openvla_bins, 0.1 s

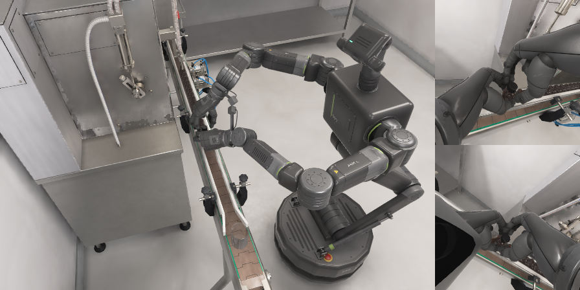R -48 -72 1285, 4 69 72, -95 24 -18, 34, tips 15 23 124, 24 70 125, 7 74 125, -10 41 65, -21 39 59. L -47 -46 1309, -19 -15 97, 97 -21 15, 24, tips 16 -29 124, 23 -67 125, 6 -70 125, -10 -43 56, -22 -42 51. Camera 1884, -4 -69 -72

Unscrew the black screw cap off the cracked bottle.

128 128 128 128 129 130 91 128 128 128 128 128 128 128 128 128 128 128 128 128 128 128 128 128 128 128 128 128 25 128 128 128 128 128 128 128 128 128 128 128 128 128 128 128
